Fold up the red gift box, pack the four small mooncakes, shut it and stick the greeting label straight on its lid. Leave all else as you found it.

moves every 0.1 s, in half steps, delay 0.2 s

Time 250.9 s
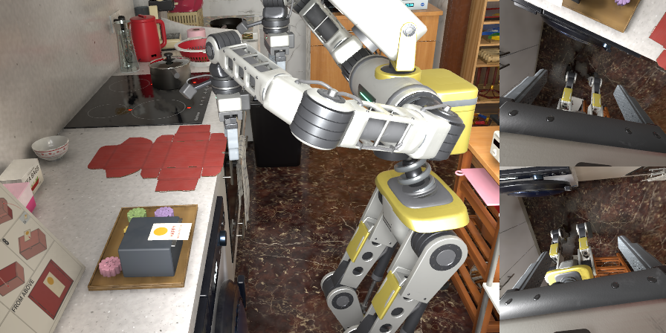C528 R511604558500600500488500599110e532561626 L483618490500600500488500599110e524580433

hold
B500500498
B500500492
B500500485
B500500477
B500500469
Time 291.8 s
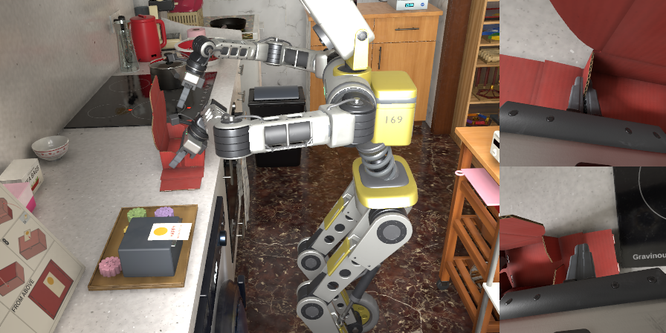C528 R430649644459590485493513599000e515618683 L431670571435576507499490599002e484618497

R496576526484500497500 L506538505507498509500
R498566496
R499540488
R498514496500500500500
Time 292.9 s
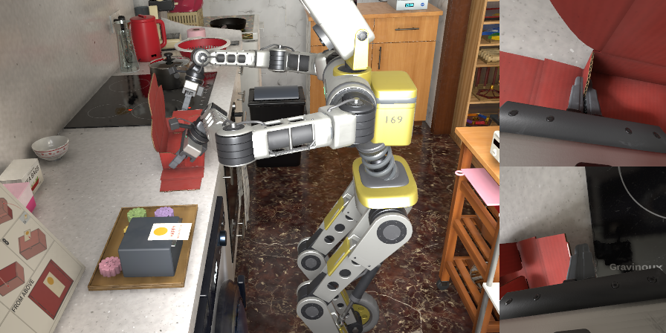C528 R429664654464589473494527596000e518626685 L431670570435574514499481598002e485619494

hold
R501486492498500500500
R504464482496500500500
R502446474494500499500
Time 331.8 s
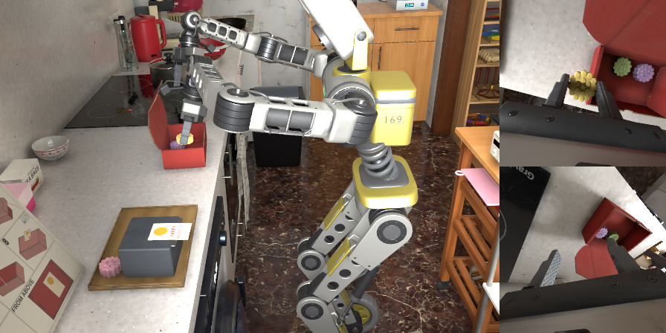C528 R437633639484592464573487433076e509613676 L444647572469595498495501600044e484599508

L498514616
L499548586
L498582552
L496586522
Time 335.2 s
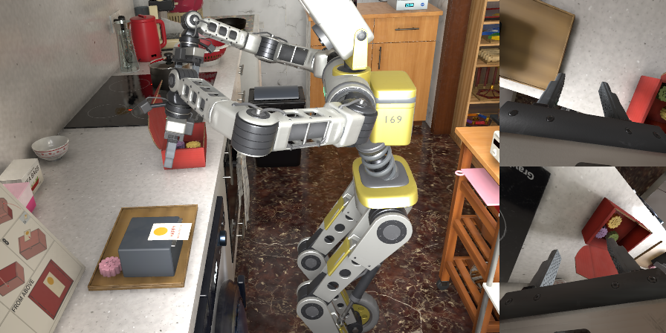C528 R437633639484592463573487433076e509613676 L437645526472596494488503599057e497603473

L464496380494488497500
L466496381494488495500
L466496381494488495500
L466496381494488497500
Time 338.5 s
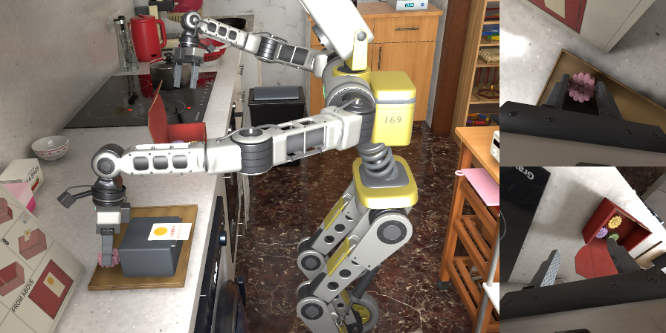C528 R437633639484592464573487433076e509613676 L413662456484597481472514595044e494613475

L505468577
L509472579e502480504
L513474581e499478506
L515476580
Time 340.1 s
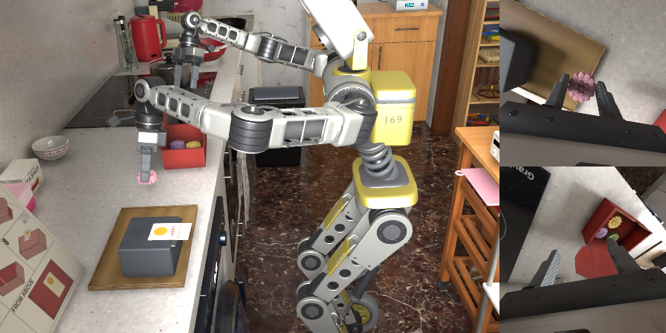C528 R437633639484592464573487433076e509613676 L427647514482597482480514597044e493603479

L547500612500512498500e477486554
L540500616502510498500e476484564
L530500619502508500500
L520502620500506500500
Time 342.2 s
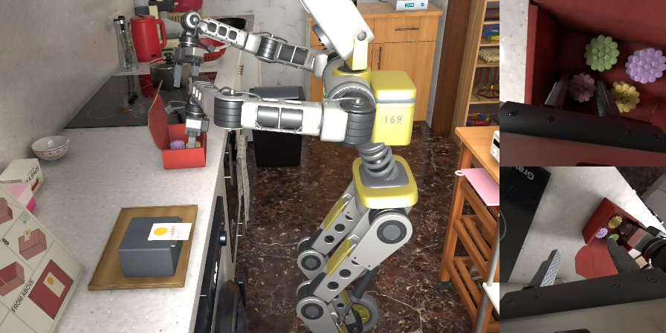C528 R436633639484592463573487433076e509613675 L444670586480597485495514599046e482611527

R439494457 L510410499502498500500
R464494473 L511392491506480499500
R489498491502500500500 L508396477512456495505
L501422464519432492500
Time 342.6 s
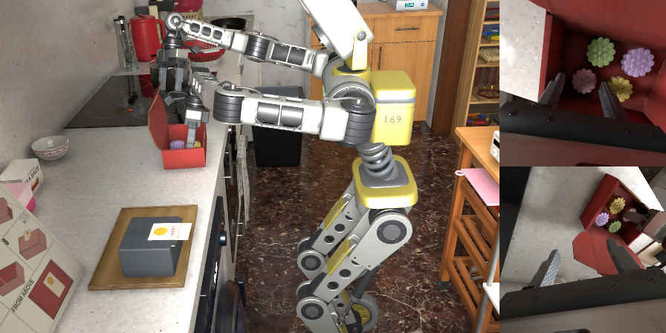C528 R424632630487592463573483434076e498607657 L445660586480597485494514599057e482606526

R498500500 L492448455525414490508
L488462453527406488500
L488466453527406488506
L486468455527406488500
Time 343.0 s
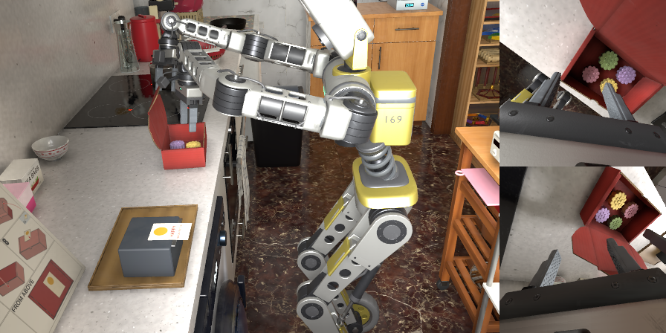C528 R423631629487592464573484433076e497605654 L445641577492600494441500581070e483599517

L482470456527406490500
L475474464527408490500
L468480471527408490500
L460488478527406488500
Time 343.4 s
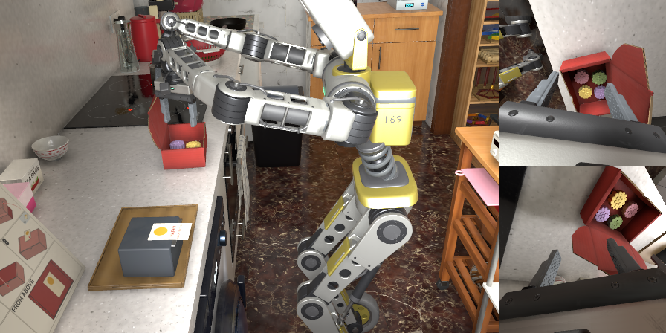C528 R423631629487592464573484433076e497605654 L441634567498599513402496522076e484599504

L453496484527406488500e507502470
L449498486527406490500
L451496486525410490500
L469498489517442493500
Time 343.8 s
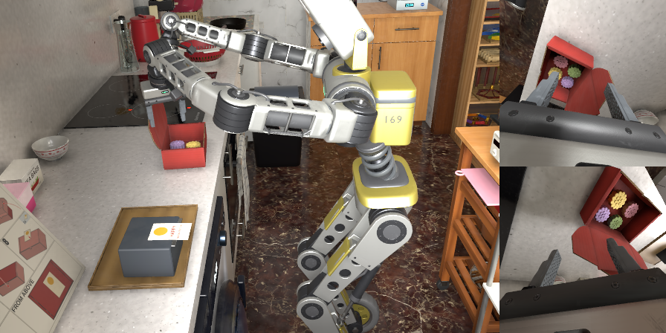C528 R423631629487592464573484433076e497605654 L433632563493596528408505460076e485600498

hold
hold
hold
R499520490500500502500 L495520508500500502500
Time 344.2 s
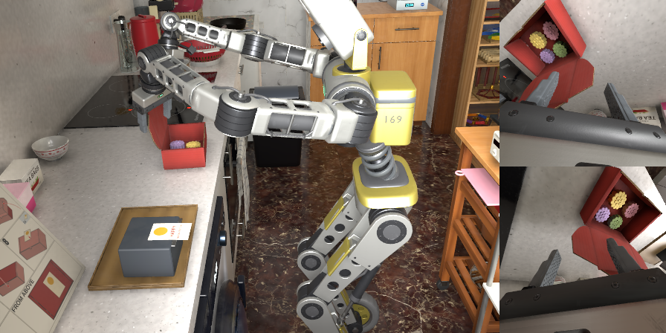C528 R423631629487592464573484433076e497605654 L426631561484592535434516426076e486600495

R498542482 L495542514
R496552480500500502500 L495552516498498504500
R496546480500500504460 L495546516500498504460
R503526484500504504460 L501526512500496502460
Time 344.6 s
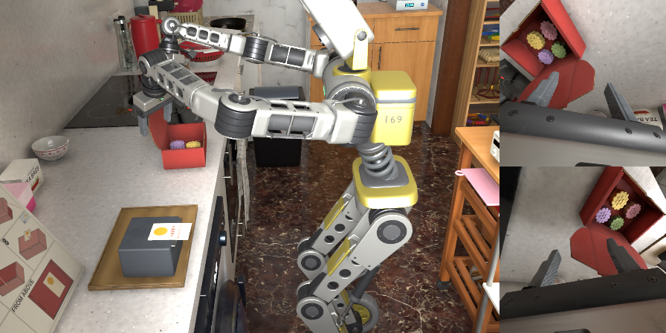C528 R422636627486592464573485433076e497609656 L426636563483592535434515426076e486603495

R509508489500506502460 L509508511498494502460
R513498491500506502464 L511498511498494502464
R513498489500506502500 L511496511500494502500
R510502501502512500500 L508502503498490502500
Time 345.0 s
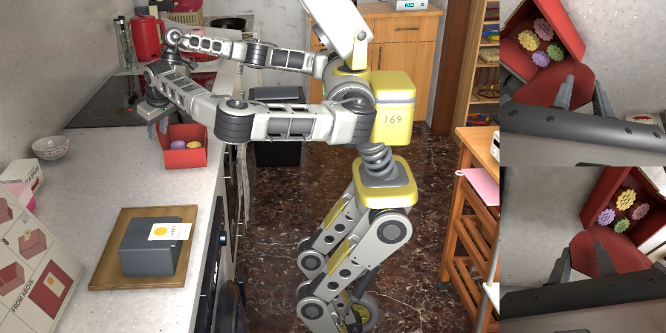C528 R423642624483592465572487431027e499614660 L426642565480592533436513424025e485605495

R512500499502514500500 L510500505498486500500
R516500495506532503500 L515500509496468502500
R517500489510552505500 L519500514492448505500
R519502488509562509500 L519502516491438509500
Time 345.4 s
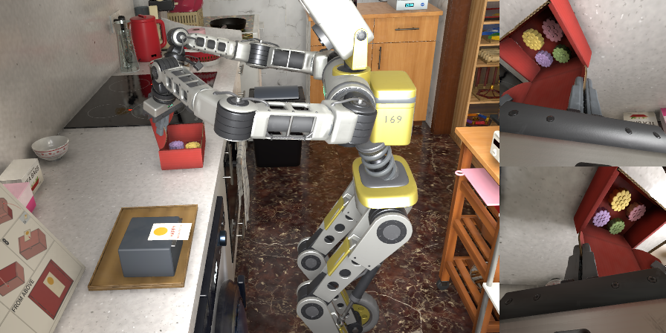C528 R426641621478592468565490425002e501615666 L428641568475592529444510418002e486602496

R519504486507564513500 L517504517491438513500
R519508486505560516500 L517508517495440516500
R519510488500552518500 L519510516496446518500
R521516494498534528500 L521516510498466528500
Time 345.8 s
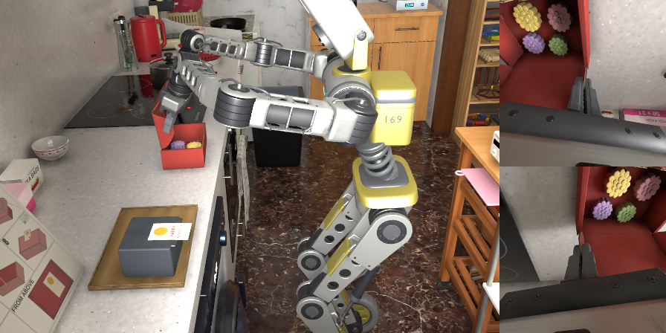C528 R430642618458590488525499403002e504615670 L432642572457590507486501401002e485596503

R522522498497514538500 L522520504499486538500
R522526502497504540500 L522524502499496540500e504492500
R520530502497502538500 L522528500497498538500
R518532502497500536500 L520530500497500536500
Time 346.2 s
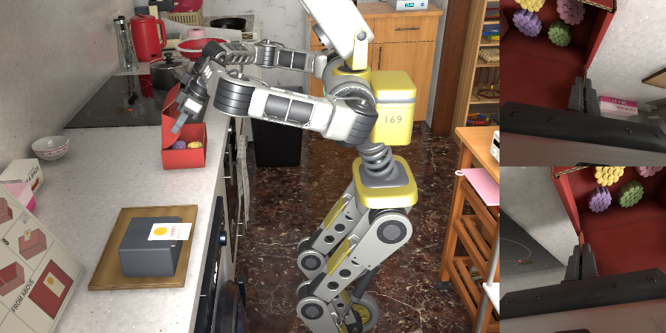C528 R434644617434575497504500400002e511621678 L437644573434575496507500400002e486593506

R516532503497500532500 L516530501497500532500
R512532503498500526500 L512530501498498526500
R508530501498500522500e515496513 L510530501498498522500
R506526501499500514500e503462508 L506526501497500514500
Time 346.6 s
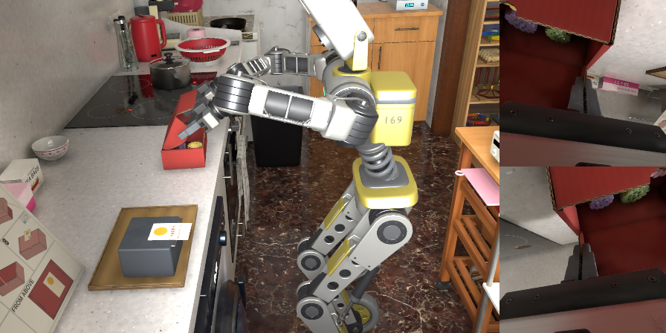C528 R438649617413549496504499400002e518630684 L440649574413549495507501400002e485595510

R502520500e498466504 L504518500498500502500
L502514500
hold
hold
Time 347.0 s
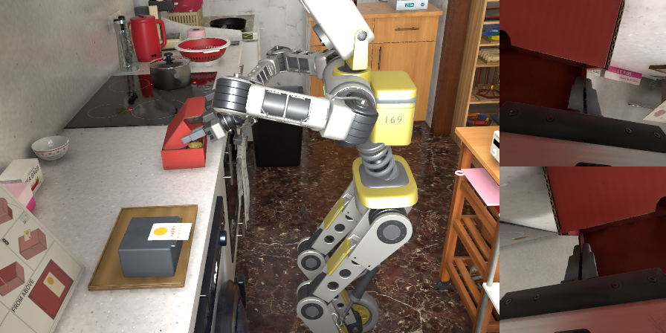C528 R439651617407537496504499400002e519625685 L441651574408538494507501400002e484597513

R504514500501500492513
R514508501
R552488506
R583458517
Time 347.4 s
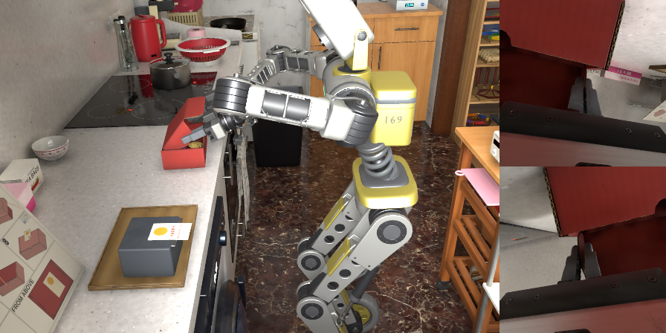C528 R440652617408538496504499400015e519625685 L441651574407537494507501400002e484597513

R572450548501500494500
R534452575501500490500
R490460565502500474500e548454526 Le500502500
R461466539504500456500e490452495
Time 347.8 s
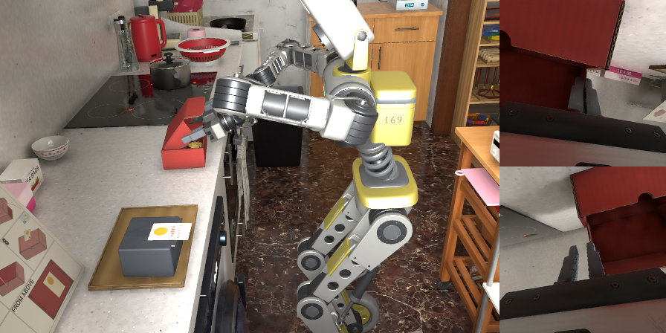C528 R455642626410543496504499400015e533620695 L441651574408538494507501400002e484597513

R448466522502500448500
R447470513503500446500
R447470507503498446500
R448470502503498444500
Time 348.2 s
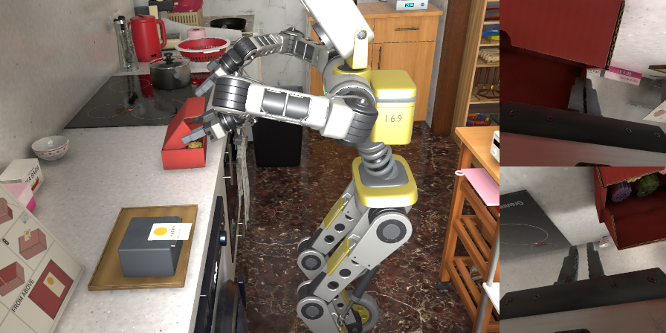C528 R446635633427568497504500400015e530612693 L441651574408538494507501400002e484597514

R451474490502500450500
R450482472503500460500
R449488463503500466514
R447496441502500478500
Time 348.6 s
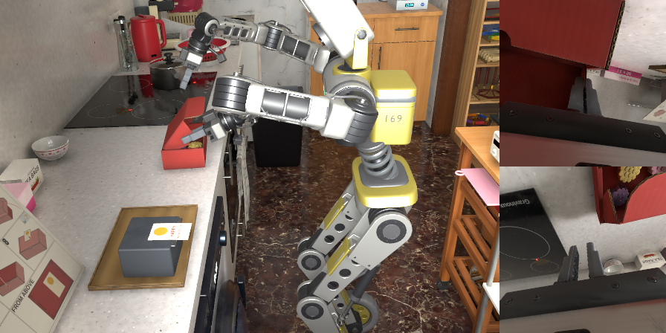C528 R435629631459591497505500400015e513603678 L441651574408538494507501400002e484597514

R447508413501500492536
R452532402
R462562408500502502540
R472588427
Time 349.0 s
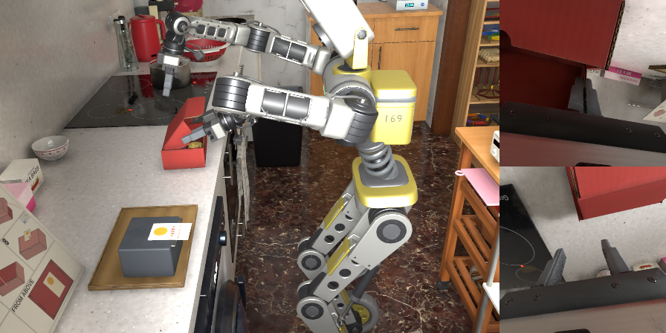C528 R424629615473596498507500400065e499598655 L441651574408538494507501400002e484597514

R483606444
R491584465
R495538486
hold
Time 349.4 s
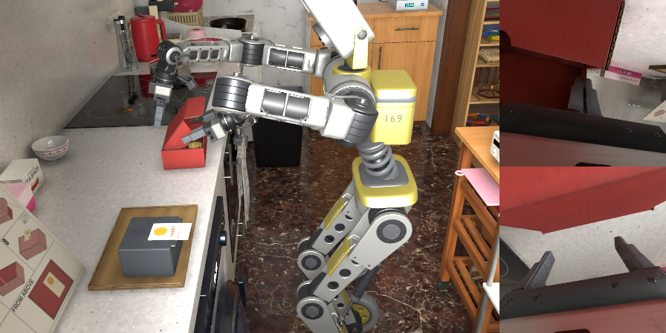C528 R419649600473596498506500400100e493606642 L441651574408538494507501400002e484597514

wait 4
R498502502
hold
hold
R500504500
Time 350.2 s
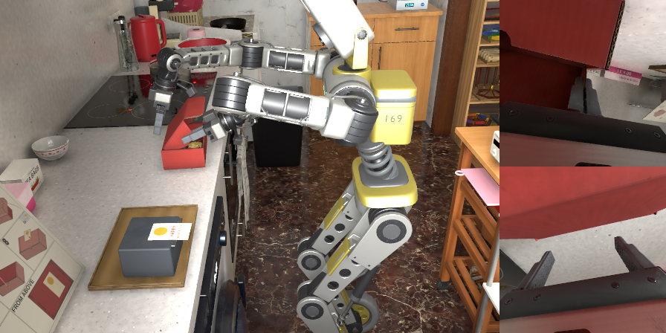C528 R419651600472596498506500400100e493608642 L441651574408538494507501400002e484597514

R502524502
R502542502
R502544502500502502500
R502536502 L502514500499500492513
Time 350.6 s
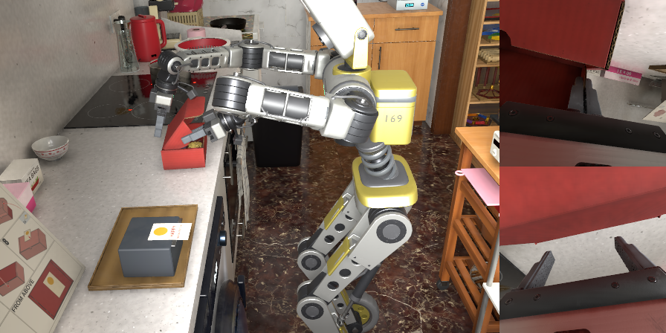C528 R419654600472596498505500400100e493609642 L441651574408538494507501400002e484597514

R502520502 L504512500
L512502501
L552476502
L592454504501506494496e516458501
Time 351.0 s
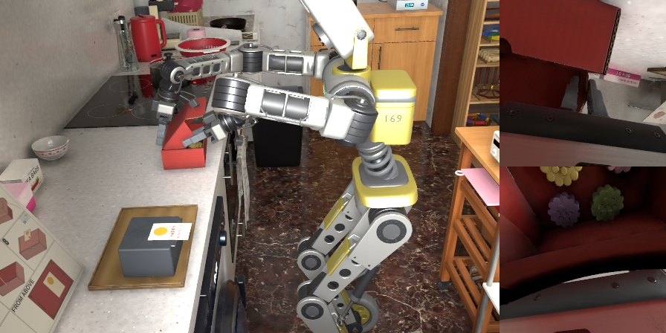C528 R420660600471596498505500400100e493613644 L442652574409540494507501400015e484597514

L594430508498528480500e532432457
L575414513493546467489e544430409
L545406532495548469500e541446421
L511414555496538476500e527466464
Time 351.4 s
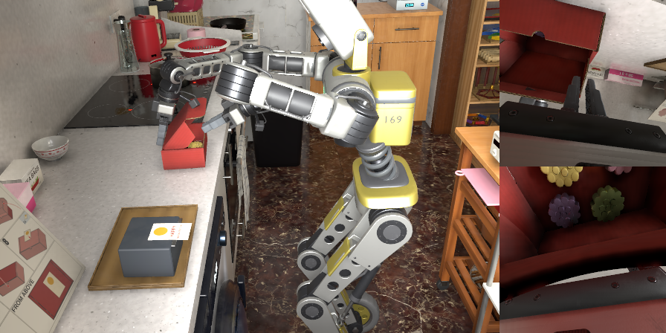C528 R420660600471596499505500400100e493613644 L461638575415552509488499401000e490585505

L466448571497522486500e503490514
L438488571e484510545
R498502500 L452504544
L483502515
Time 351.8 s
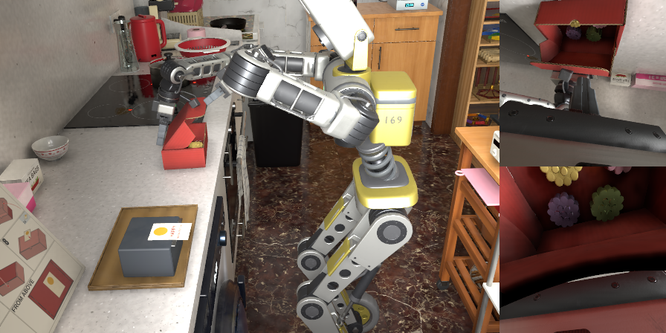C528 R420660600471596498505500400100e493613644 L458626587425562523470499405000e493581502

hold
hold
L498508500
R498500500501500506500 L498536500502504504500
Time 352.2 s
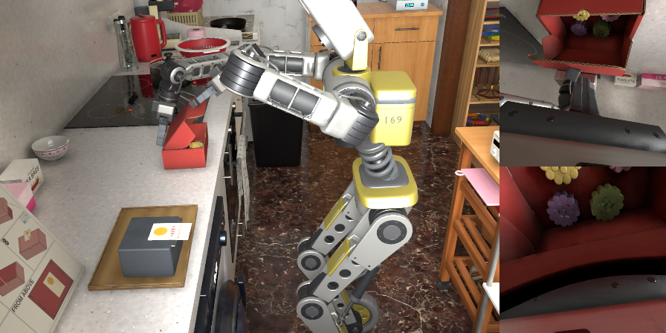C528 R420660600471596498505500400100e493613644 L454627591425562523470499405000e491582507

R498500500501500512500 L498564500503508506500
R500500500499500512500 L498566500503506506500
R498500500499500512500 L496552500502502504500
R498500502499500512500 L490542499502500504500e491518507
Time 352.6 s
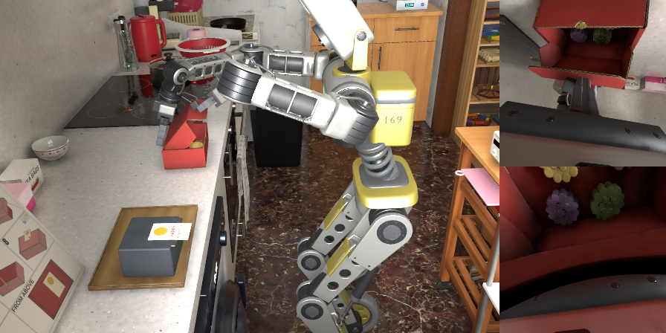C528 R420660600466594499505500400100e494613646 L454636591424559527467500406000e489586506

R498500500499500512500 L484540499502498504500
R498498500499500512500 L482534498500498504500
R498498500499500512500 L482526498500500504500
R500500500501498512500 L480524496502500502500
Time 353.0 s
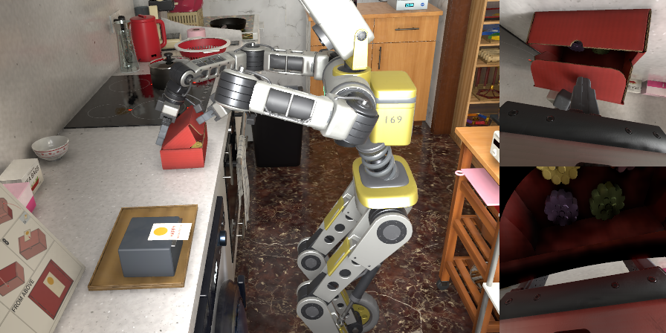C528 R419660600456590498504500400099e495614651 L452645591421555528467500406000e486592508

R500500500501498512500 L482522496502498502500
R500500500500498518500e508494521 L488524497
R500500500500498526500 L498524498
R500500500499498530500 L504524498
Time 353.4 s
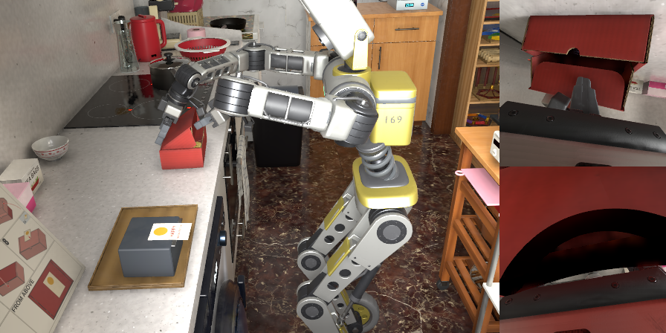C528 R419659600446584498504500400100e497613655 L450649591420553529466500406000e485596508

R500500500499498530500 L508520499
R500502498498498526500 L512514499e497500510
R502502498498498522500 L512506499
R502506500499498514500 L506500501
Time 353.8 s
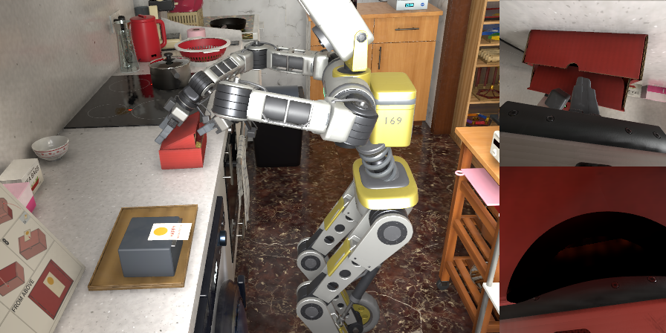C528 R418658600430572497504500400100e498614660 L453653591420554528467500406000e484598509

hold
hold
hold
R500504502501500514500 L513484489500500502500
R498500502500500526500 L528472474
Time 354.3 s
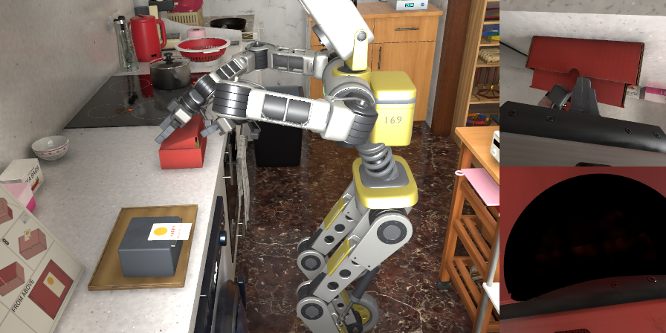C528 R418657600426567496505499400100e500615662 L454654591421554528467500406000e484598510

R498500502499500530500 L535466449
R498498502499500530500 L528468430e524472430
R498496500500500528500 L514480451
R500496498500500524500e502514502 L503492484
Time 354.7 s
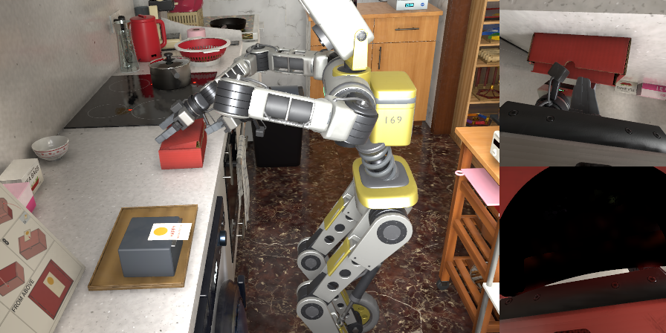C528 R418657600415553496505500400100e501619665 L460648583420553528467500406000e487593500

R501500494498500520500e495468492 Le500498500
R501502494499500516500e490418477
R503502488499498512500e487382447
R500504500499500510500e492374427
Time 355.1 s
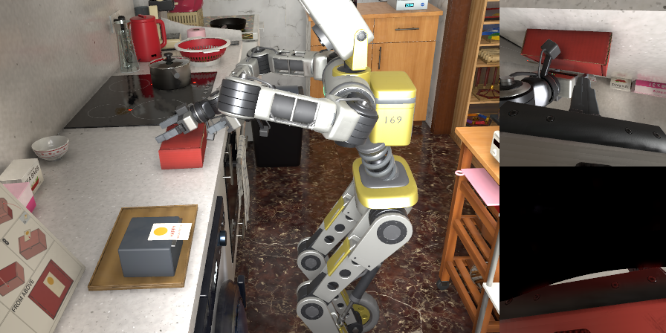C528 R418656599408538495505500400100e500612663 L461646579420553528467500406000e488592498

R497504512e499420446 L498502498
R497506512502504502500
hold
hold
